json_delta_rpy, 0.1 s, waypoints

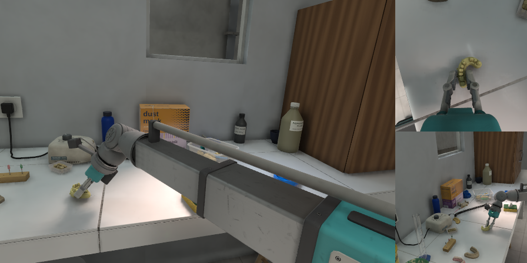R 540 -746 28, 58 -20 -79, -32 -95 0, 17. Camera 427 -109 377, -29 -92 -27, -96 29 6

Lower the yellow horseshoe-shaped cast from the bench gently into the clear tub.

{"arm": {"position": {"x": -0.3, "y": -0.1, "z": 51.4}, "rotation": {"roll": -0.4, "pitch": -0.7, "yaw": 0.0}, "grip": 0.00}}
